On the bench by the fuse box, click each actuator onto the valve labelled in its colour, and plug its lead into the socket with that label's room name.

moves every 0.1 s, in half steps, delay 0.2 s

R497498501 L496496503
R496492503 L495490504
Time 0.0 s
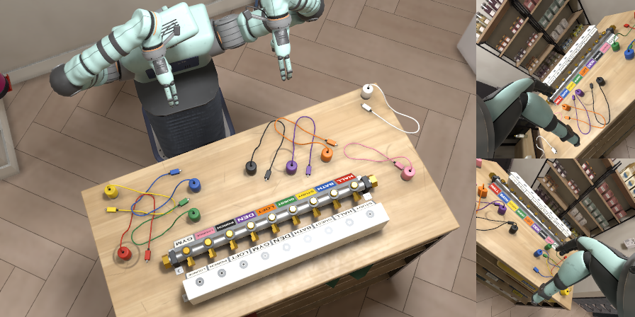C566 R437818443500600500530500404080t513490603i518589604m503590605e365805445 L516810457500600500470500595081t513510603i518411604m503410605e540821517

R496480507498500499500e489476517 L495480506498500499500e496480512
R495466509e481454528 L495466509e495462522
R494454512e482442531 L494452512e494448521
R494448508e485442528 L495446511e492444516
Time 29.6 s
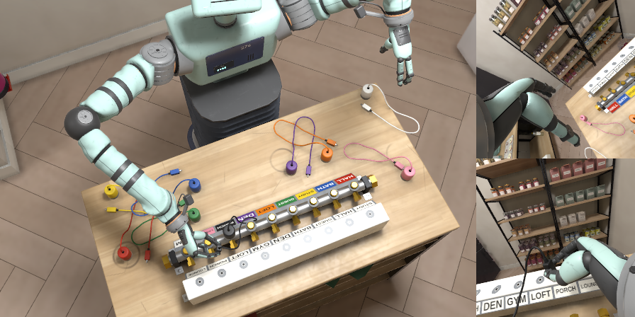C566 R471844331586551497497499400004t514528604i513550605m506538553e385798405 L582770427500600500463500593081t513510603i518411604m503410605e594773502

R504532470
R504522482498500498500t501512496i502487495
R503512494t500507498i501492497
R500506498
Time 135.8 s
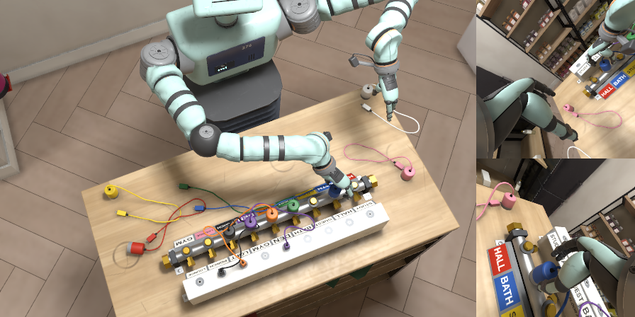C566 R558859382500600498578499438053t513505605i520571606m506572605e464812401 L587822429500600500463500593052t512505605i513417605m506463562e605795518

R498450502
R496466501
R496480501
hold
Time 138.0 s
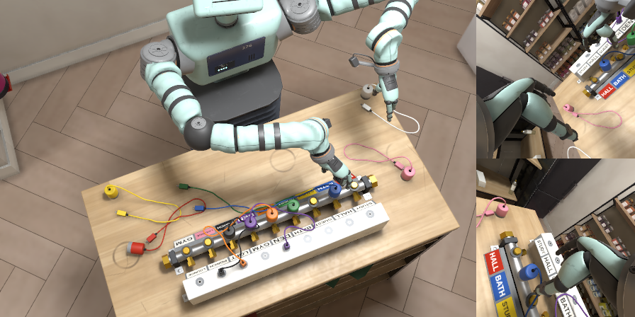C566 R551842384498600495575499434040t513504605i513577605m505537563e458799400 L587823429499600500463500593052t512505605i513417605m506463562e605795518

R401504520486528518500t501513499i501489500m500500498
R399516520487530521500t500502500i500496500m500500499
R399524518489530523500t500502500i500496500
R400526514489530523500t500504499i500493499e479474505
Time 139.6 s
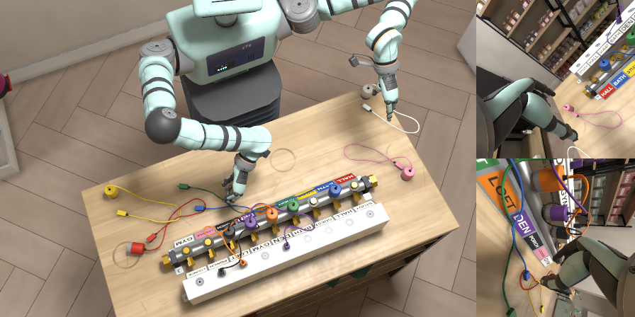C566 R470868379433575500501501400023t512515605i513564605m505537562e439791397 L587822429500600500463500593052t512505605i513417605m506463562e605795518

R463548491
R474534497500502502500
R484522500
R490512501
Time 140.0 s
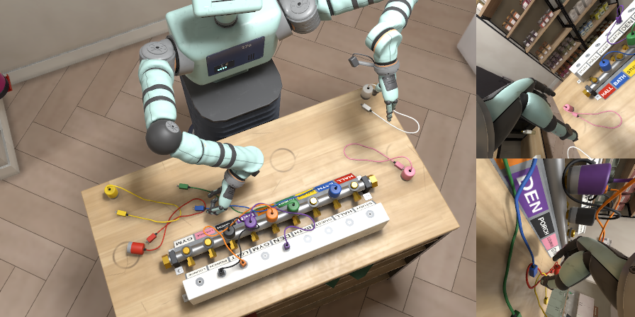C566 R461880376429570505493500400023t512515605i513564605m505537562e438798394 L587822429500600500463500593052t512505605i513417605m506463562e605795518

hold
hold
R498498500
hold
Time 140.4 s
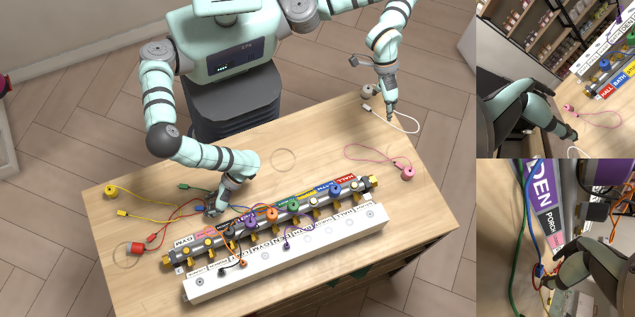C566 R459882375428570506492500400023t512515605i513564605m505537562e438799394 L587822429500600500463500593052t512505605i513417605m506463562e605795518

hold
R498498502
hold
hold
R498500502
hold
R498498502
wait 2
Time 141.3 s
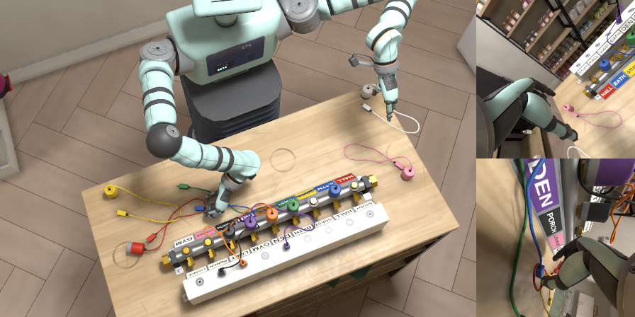C566 R459883376429570506492500400023t512515605i513564605m505537562e438799394 L587822429500600500463500593052t512505605i513417605m506463562e605795518

R490504503t501507500i500495500
R482514502500498500500
R478520501i500495500
R477520503t500505500i500495500
R481516504t500505500i500495500
R486512502i500495500
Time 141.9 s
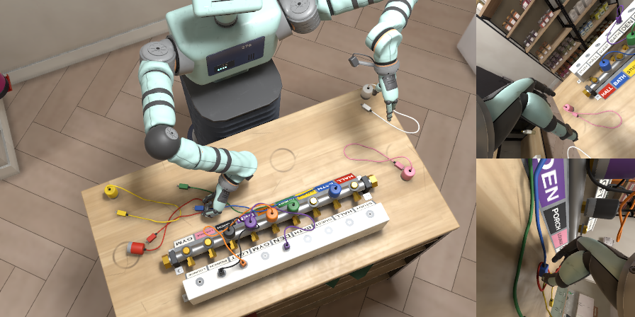C566 R456886376428570505493500400014t513521605i513559605m505537562e436802393 L587822429500600500463500593052t512505605i513417605m506463562e605795518

Rt500504500i500495500
R496500501t500505500i500495500
Rt500505500i501494500
Rt500500499i501494500
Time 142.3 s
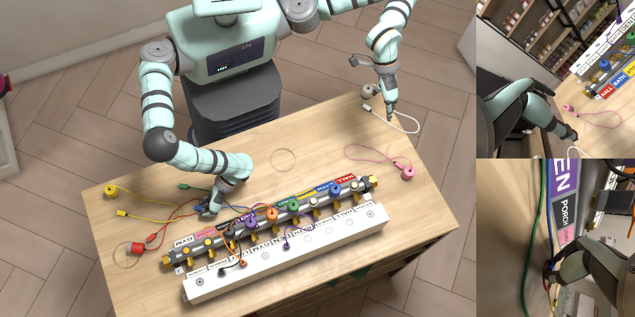C566 R454889376428570505493500400006t513526605i513554606m505537562e435803393 L587822429500600500463500593052t512505605i513417605m506463562e605795518

Rt500509497i501491497m500500499
Rt502517494i503483493m500500497
Rt503524491i504478490
Rm500500497
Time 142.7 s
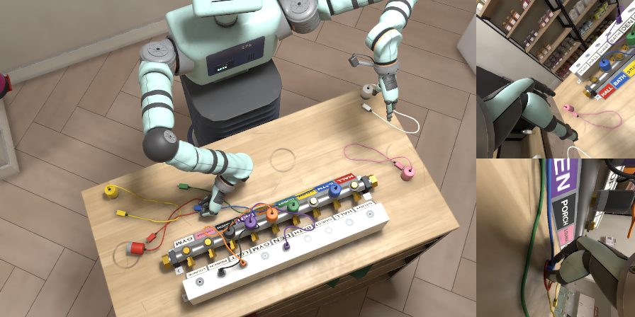C566 R454889376428570505493500400004t512527605i513551606m505537562e435803393 L587822429500600500463500593052t512505605i513417605m506463562e605795518

Rm500500497
hold
Rm500500497
hold
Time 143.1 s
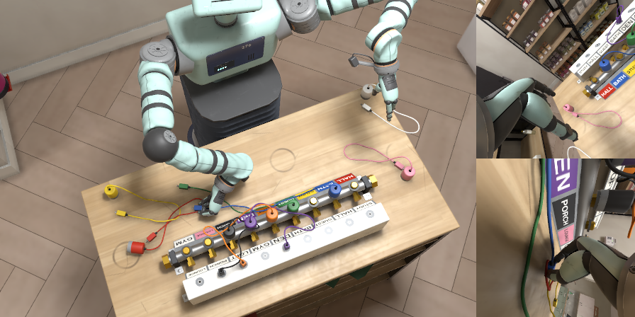C566 R454889376428570505493500400003t512528604i513550605m505537558e435803393 L587822429500600500463500593052t512505605i513417605m506463562e605795518

R498494502
R500482502m500500498
R502468502e494482503
R507450505e493474505
R513436510m500501498
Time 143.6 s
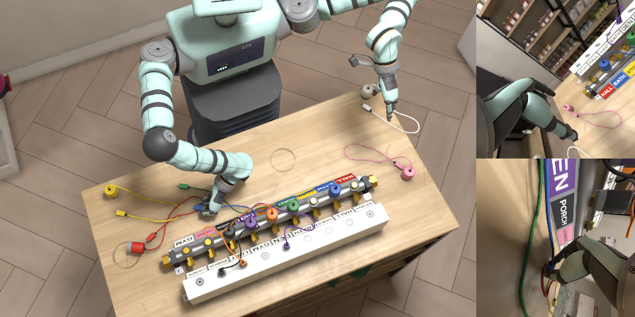C566 R454887376428570505493500400003t512528604i513550605m505537556e435802393 L587822429500600500463500593052t512505605i513417605m506463562e605795518

R524424515
R538416519500500500500
R549418526500498498500
R557422531499498494500
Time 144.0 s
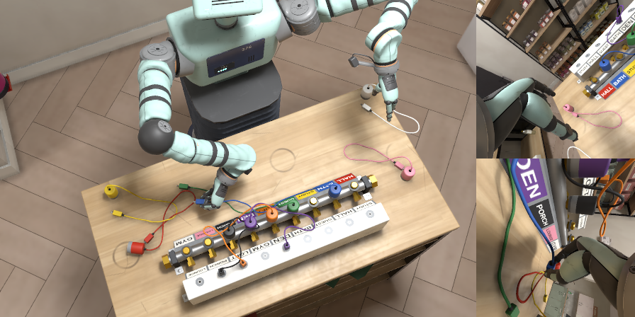C566 R457874378429570505493500400003t512528604i513550605m505538553e434793396 L587822429500600500463500593052t512505605i513417605m506463562e605796518

R564428532500496484500
R568434535499492474500e500474512
R570440537499486464500
R572444537501484458500
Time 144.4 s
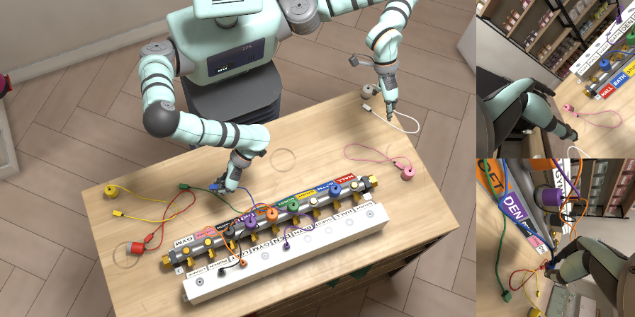C566 R470858384433574503496500400003t512528604i513550605m505538553e439782401 L587822429500600500463500593052t512505605i513417605m506463562e605796518

R577450532502484454500
R580450524504482452500
R581454512506482450500
R581458498506482450500e480532479
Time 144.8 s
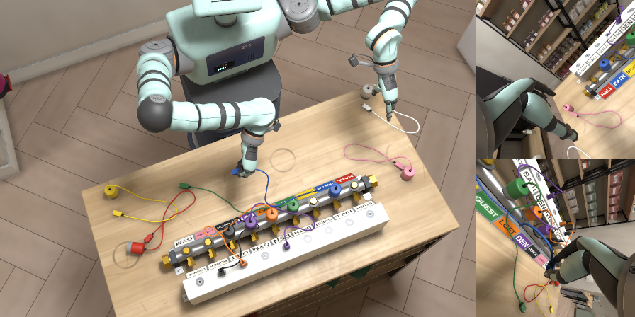C566 R491845392462593496509500400003t512528604i513550605m505538553e435779402 L587822429500600500463500593052t512505605i513417605m506463562e605795518

R577462477508482451500e481548473
R572468459510482451500
R562478439512482451500
R554488422512482451500
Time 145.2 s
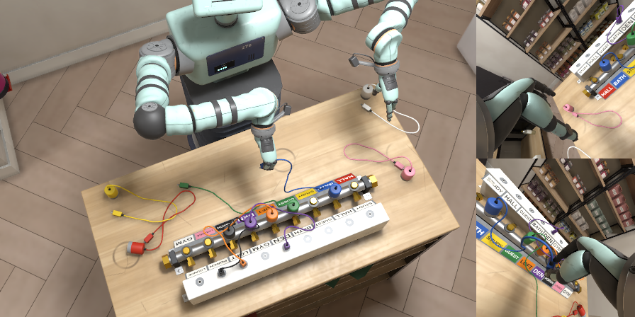C566 R510836390498600500523500403003t512528604i513550605m505538553e431787397 L587823429500600500463500593052t512505605i513417605m506463562e605795518

R543498411514484451500
R534508406514484453500
R530522403513484457500
R528534405513486461500
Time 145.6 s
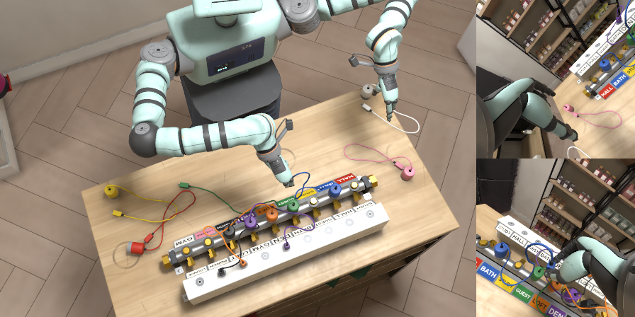C566 R523834374531594512535501406003t512528604i513550605m505538553e425804392 L587822429500600500463500593052t512505605i513417605m506463562e605795518

R525546412509492473500
R524556424504496482500
R519558442
R514554455
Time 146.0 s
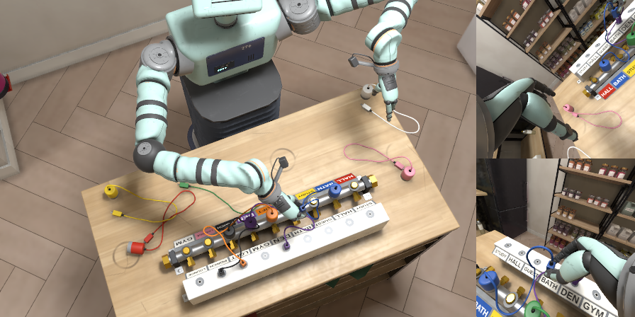C566 R530842354550583524544500410003t512528604i513550605m505538553e429819390 L587822429500600500463500593052t512505605i513417605m506463562e605795518

R506542470
R502530484
R499518492
R499508496
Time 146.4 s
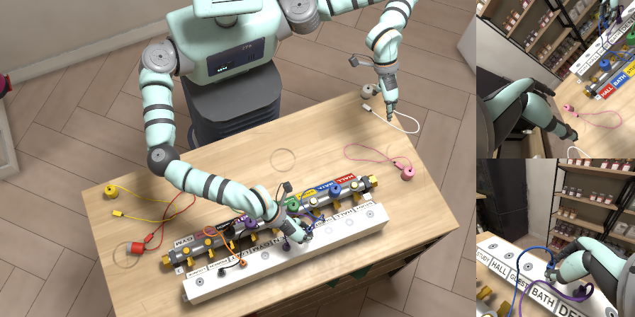C566 R533852346552582524544499410003t512528604i513550605m505538553e435825391 L587822429500600500463500593052t512505605i513417605m506463562e605795518

R498502500500500498500
hold
hold
hold
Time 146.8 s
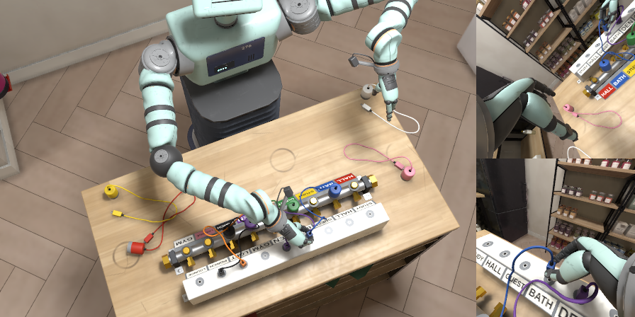C566 R534854345552582524544499410003t512528604i513550605m505538553e435826391 L587822429500600500463500593052t512505605i513417605m506463562e605795518

R496504501500500498500
R494510501500500496500
R494512501
R494512501502500498500
